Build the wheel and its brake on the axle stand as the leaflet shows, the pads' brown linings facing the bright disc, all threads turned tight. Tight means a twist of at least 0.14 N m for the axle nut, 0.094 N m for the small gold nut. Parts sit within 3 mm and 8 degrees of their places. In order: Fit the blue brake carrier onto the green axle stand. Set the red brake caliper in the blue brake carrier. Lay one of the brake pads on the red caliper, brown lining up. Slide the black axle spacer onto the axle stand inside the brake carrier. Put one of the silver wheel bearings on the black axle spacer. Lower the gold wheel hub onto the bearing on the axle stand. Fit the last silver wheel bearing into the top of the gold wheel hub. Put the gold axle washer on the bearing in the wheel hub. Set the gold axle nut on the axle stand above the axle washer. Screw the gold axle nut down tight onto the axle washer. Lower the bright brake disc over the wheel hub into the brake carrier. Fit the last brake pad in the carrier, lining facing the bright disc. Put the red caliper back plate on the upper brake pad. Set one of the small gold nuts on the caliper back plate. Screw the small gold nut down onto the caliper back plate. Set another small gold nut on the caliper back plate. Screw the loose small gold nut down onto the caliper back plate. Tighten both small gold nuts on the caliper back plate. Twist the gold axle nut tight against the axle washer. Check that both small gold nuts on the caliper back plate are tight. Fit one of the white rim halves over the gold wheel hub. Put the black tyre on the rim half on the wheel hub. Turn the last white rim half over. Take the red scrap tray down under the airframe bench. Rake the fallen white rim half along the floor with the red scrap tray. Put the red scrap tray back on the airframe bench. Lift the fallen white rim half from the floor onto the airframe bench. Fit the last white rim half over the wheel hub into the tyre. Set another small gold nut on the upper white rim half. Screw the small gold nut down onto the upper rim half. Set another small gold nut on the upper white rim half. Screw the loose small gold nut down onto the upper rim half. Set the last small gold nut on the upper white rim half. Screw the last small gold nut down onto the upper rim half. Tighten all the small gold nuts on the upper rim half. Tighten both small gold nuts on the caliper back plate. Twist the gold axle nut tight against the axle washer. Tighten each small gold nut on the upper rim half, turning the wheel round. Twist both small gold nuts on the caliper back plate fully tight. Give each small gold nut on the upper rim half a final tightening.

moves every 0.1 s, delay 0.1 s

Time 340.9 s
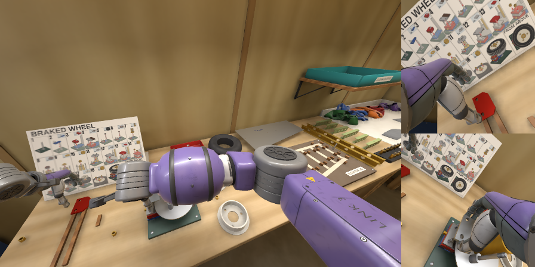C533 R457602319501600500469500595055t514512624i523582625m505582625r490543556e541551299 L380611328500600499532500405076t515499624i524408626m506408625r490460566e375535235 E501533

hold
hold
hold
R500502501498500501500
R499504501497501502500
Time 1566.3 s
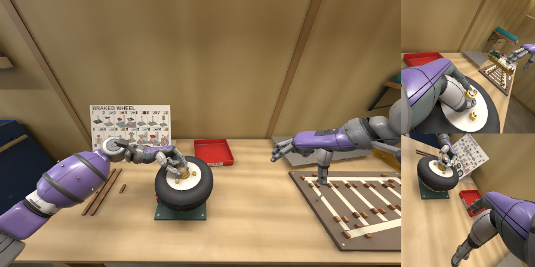C535 R568567314500600500429500571096t515488623i523606624m506606625r490540566e619558245 L486585328573546449442500418005t516467624i521440626m507456563r490457556e403573267 E500534

L501499501500507500500t503466484i502536480
L500500501500510500500i506535481m500499500r500500499
L500500502500512500500t505466484
L501501502500513500500
L501500501500514500500
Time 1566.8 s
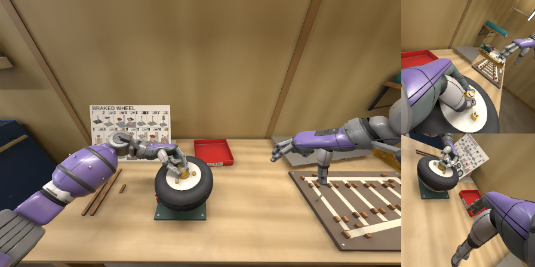C535 R568567314500600500429500571096t515488623i523606624m506606625r490540566e619558245 L486584328564546438430500428006t515468624i516441625m507455563r490457556e408572273 E500534

L501500501500514500500
L501500501500514500500
L500500501500513501500
L500500501500513501500t503464482i507533482
L500500500500511501500
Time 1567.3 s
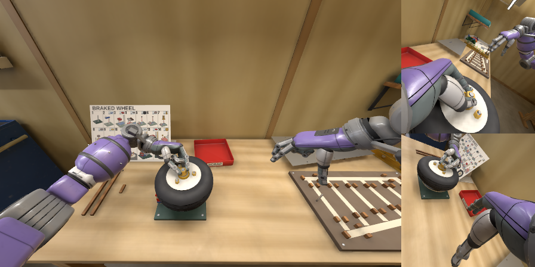C535 R568567314500600500429500571096t515488623i523606624m506606625r490540566e619558245 L486585328548546425416500446006t517469625i516441625m507455563r490457555e417570282 E500534

L500500500500510500500
hold
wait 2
Lt500481493i503518493
Lt500501500i500501500
Li500499500
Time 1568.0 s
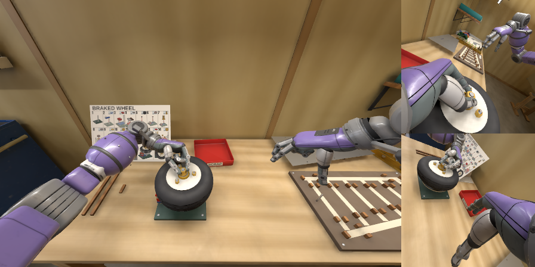C535 R568567314500600500429500571096t515488623i523606624m506606625r490540566e619558245 L487585328541546421411501455007t517470625i516441625m507455563r490457555e423567287 E500534

Lt500501500i500499500
L500501499500501501500t500502500i500500499
Lt500503500i500499500
Lt499506500i500494500m500502503r500501504
Lt499504500i500492500m500500504r500501505
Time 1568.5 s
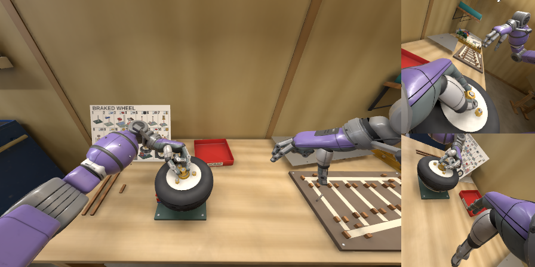C535 R568567314500600500429500571096t515488623i523606624m506606625r490540566e619558245 L486585328539546420410500456013t517473625i515436625m507455563r490457556e423567287 E500534

Lt499502500i500495500m499500505r500501506
Lt499500500i500499500m499500506r500501505
Lt499499500m500500505r500501505
Lm500500502
Lm500500502
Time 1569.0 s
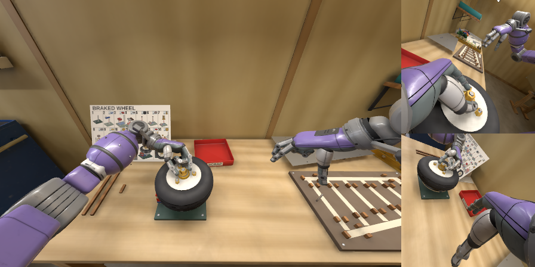C535 R568567314500600500429500571096t515488623i523606624m506606625r490540566e619558245 L486585328539546420410500456018t516476625i515431625m506456571r490459565e423567287 E500534

Lt499500500
Lm500500502
L499500500500496500500
L499500499500490500500m500500501
L498500498500485500500
L498500498500483500500
L498500498500482500500e473507476
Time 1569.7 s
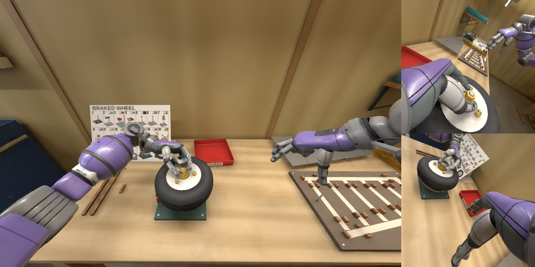C535 R568567314500600500429500571096t515488623i523606624m506606625r490540566e619558245 L486585328549546426416500445017t515475625i515431625m506456574r490459565e418569283 E500534

L498501498500483499500m500500501
L498500498500487499500r500500501
hold
hold
hold
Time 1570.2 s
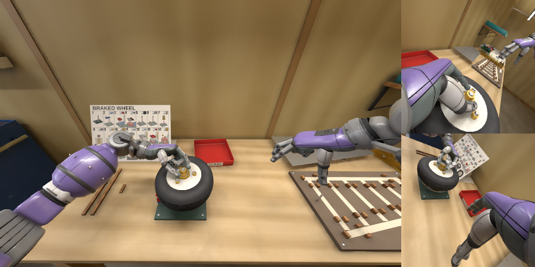C535 R568567314500600500429500571096t515488623i523606624m506606625r490540566e620558245 L486585328565546440432500427017t515475625i515431625m506456574r490459566e408572273 E500534

hold
Lr501501500
L501501500
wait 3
Lt500494500i500505500
L500500499
Lt500494500i500505500
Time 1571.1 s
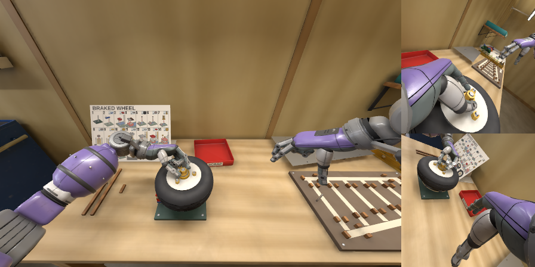C535 R568567314500600500429500571096t515488623i523606624m506606625r490540566e619558245 L486585328565546440432500427013t515472625i515433626m506456574r491460566e408572273 E500534

Lt500494500i500505500
L500501499t500499500i500505500r499500500
Lt500500499i500506500
Lt500494498i500504499
Lt500488497i501508497m500500498r500499498
Lt501483496i503513495m500500497r500500497
L500500500t501483495i503514495m500500497r500500497
